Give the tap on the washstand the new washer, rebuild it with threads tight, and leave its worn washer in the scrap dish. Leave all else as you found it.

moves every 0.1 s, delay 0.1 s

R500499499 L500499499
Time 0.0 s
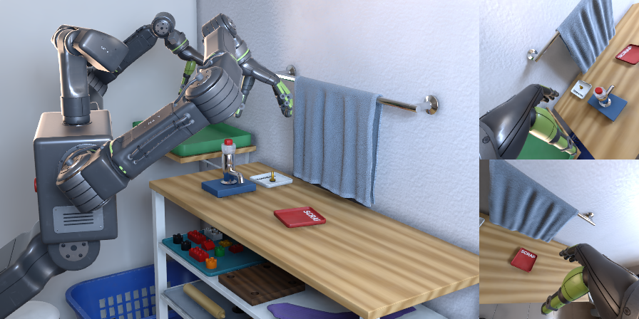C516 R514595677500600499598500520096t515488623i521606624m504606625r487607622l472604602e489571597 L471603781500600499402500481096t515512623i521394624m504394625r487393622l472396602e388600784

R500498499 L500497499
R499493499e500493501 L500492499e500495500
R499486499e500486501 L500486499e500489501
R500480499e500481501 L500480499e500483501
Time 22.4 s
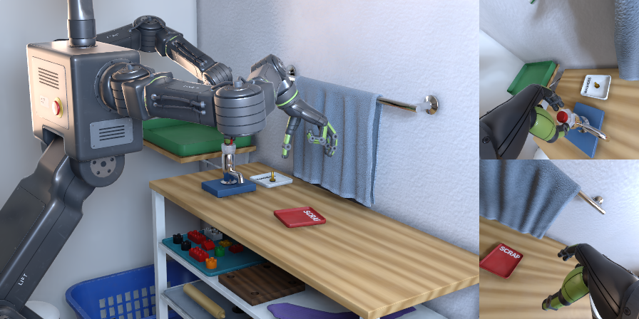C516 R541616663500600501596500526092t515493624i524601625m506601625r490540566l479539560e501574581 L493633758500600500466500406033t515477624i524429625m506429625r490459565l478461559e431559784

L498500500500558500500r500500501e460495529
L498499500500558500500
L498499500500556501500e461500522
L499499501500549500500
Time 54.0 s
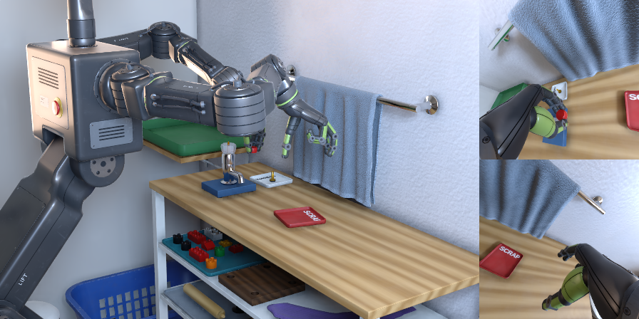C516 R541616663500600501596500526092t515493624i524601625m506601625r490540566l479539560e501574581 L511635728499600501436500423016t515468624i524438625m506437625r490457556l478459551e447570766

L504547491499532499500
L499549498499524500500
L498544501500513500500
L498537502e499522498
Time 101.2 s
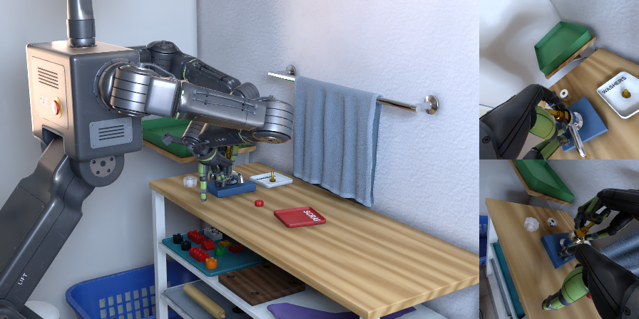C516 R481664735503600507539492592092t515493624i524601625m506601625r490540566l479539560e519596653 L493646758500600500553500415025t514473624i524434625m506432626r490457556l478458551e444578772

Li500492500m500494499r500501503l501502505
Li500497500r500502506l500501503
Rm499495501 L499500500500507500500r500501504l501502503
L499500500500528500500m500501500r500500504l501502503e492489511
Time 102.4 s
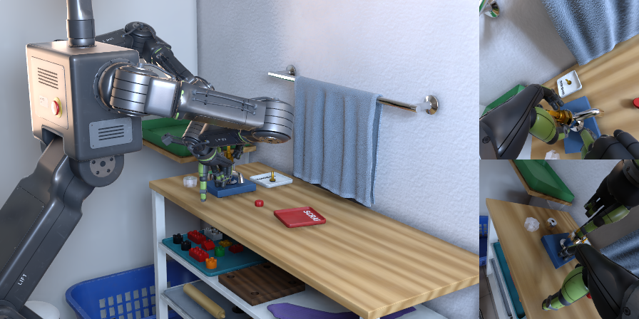C516 R481664735503600507539492592092t515493624i524601625m506600625r490540566l479539560e520596653 L493646758499600500416500445039t515480624i524426625m506426625r490460566l479461559e419565793

L499499501500551500500
L500499501500536500500
L501499500499523500500
L501499500499518500500
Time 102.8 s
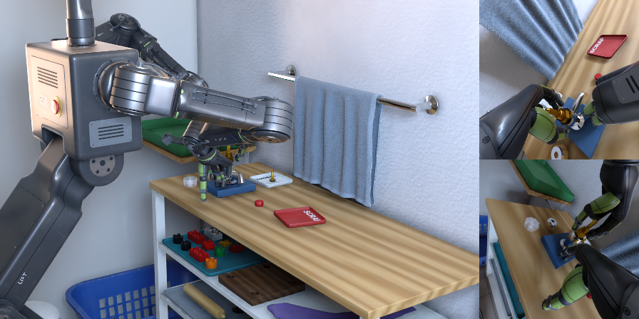C516 R481664735503600507539492592092t515493624i524601625m506600625r490540566l479539560e519596653 L492646758499600500400499507039t515480624i524426625m506426625r490460566l479461559e413559795

Rm500495502 L500499500500517500500e507481491
L499499500500517500500e508482490
L501498501500516499500e502497498
L501499501501518499500e491522511
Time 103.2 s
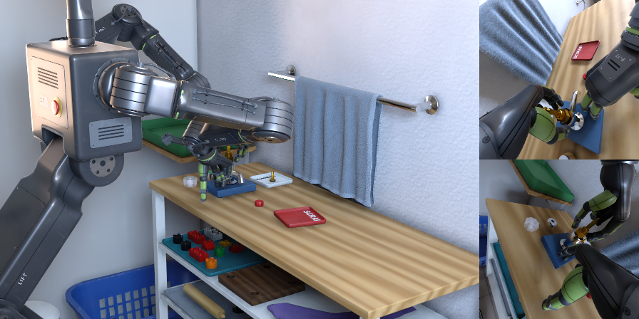C516 R481664735503600507539492592092t515493624i524601625m506600625r490540566l479539560e519596653 L492646758499600500405500532039t515480624i524426625m506426625r490460566l479461559e415553793

L499501500501521500500e485544518
L498501500500523501500e484548516
L499500500500523501500e491546509
L499500499500524500500e496540503
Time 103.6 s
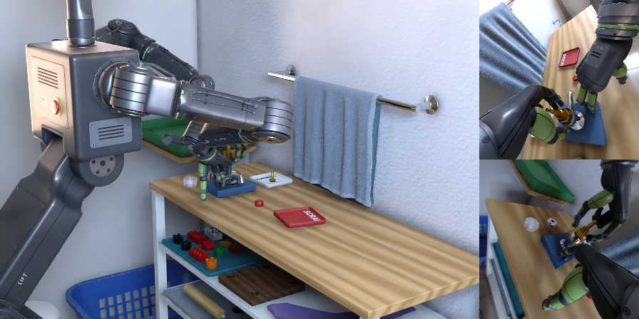C516 R481664735503600507539492592092t515493624i524601625m506600625r490540566l479539560e519596653 L493646758500600500420500560039t515480624i524426625m506426625r490460566l479461559e409572799

L499500499500532500500e505541497
L499500499500542501500
Rm501496501 L500500499500550501500
L500499499500555500500
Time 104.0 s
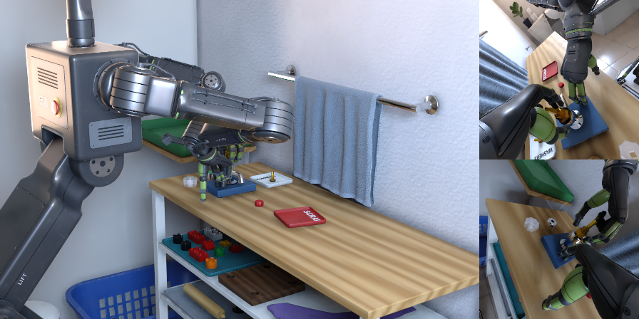C516 R481664735503600507540492592092t515493624i524601625m506600626r490540566l479539560e519596653 L492646758499600500461500592039t515480624i524426625m506426625r490460566l479461559e417586795

L500499499500557500500
L499498498501557501500e548496462
L499498498501544501500
L500497500501522500500
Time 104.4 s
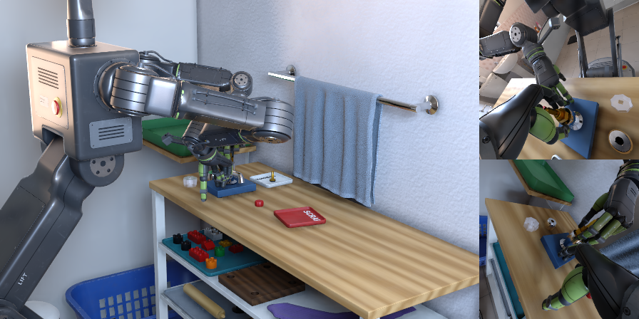C516 R481664735503600507540492591092t515493624i524601625m507600625r490540566l479539560e519596653 L492646758500600499541501591039t515480624i524426625m506426625r490460566l479461559e435586781

hold
Rm499496501
hold
Lt500496500i500505500m500504500
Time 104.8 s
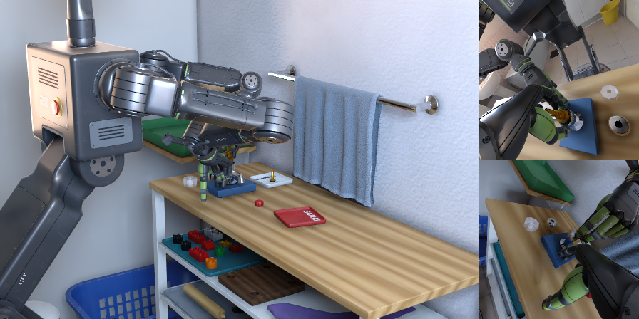C516 R481664735503600507540492592092t515493624i524601625m506600625r490540566l479539560e519596653 L492646758500600499551500586039t515480624i524426625m506426625r490460566l479461559e436586780

hold
Lt500496500i500505500m500504500
Lt500497500i500505500m500504500
Lt500497500i500505500m500504500
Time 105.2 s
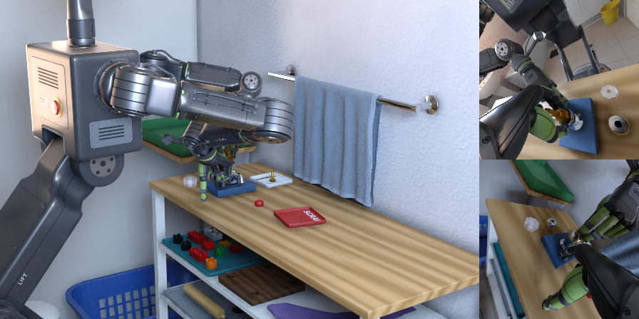C516 R481664735503600507539492592092t515493624i524601625m506601625r490540566l479539560e519596653 L493646758500600500550500586030t515476624i524432625m506431625r490460566l479461559e436586780

Lt500497500i500505500m500504500
Lt500497500i499500500m500504500
Lt500497500m500504500
Lt500496500m500499500
